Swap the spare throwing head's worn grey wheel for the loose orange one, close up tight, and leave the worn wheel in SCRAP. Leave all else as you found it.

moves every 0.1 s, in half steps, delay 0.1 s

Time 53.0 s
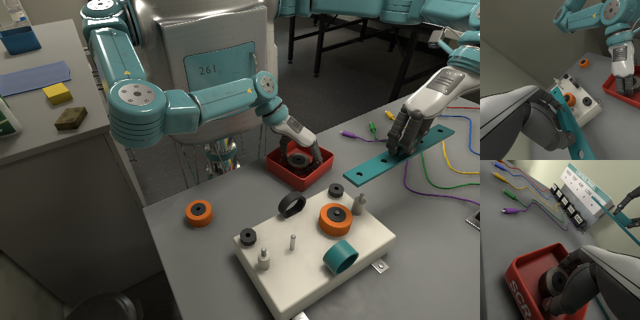C541 R528623385500600500587500450057t515511624i521584625m504583625e448561353 L568582347500600500585500552028t516480625i521423626m504450624e591542427

R493440496t500494500i500505500m500505500
R484424492t500497500i500501500m500501500
R456444474t500495500i500503500m500504500e455458476
R426474457e420472471
R411490448500502500500e401482473
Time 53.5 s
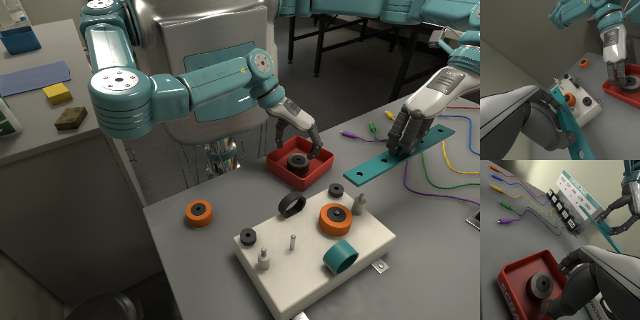C541 R523609382501600500587499450067t515506624i521588625m504587625e443553350 L568582347500600500585501552028t516480625i521423626m504450624e591542427

R408496445
R408498448500502503500
R410500449500502503500 Lt500491498
R411498448e384484508
R410498446500502500500e385482520
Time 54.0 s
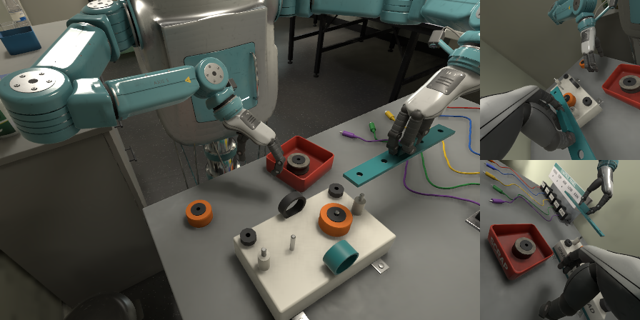C541 R499608368500600500586500449073t515503624i521591625m504591625e413550345 L568582347500600500585500552028t516480625i521423626m504450624e591542427

R410498446500504500500e383482528
R410500449 Lt501489498i500511498m500499500
R414498450 Lt501487498i500513498m500501500
R420498452499502502500 Lt502486497
R440498463 Lt502489498i499511498m500501500
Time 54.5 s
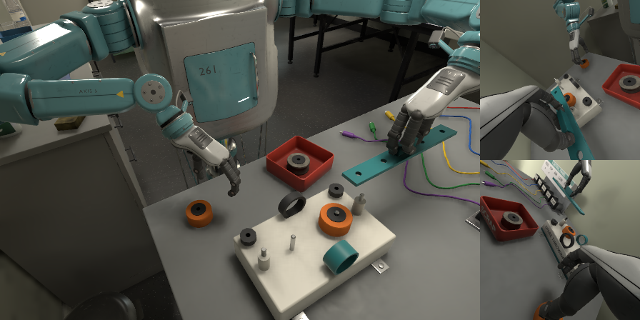C541 R473607353501600500585499447073t515503624i521591625m504591625e378546357 L568582347500600500585500552028t515479624i522423626m504450624e591542427

R461498475502502501500 Lt502491499i499509499m500499500
R482500488 Lm500499500
hold
R500500500
hold
hold
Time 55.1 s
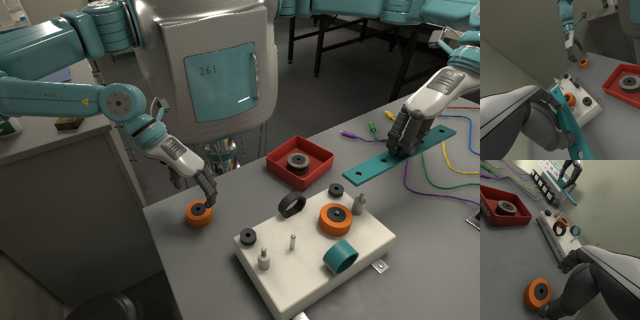C541 R465607348500600500584500446073t515503624i521591625m504591625e372545361 L568582347500600500585500552028t515480625i522423626m504450624e591542427

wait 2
R500512500t500501500
R499526502
R499540502m500499500
R497550500
R497552500e508516496
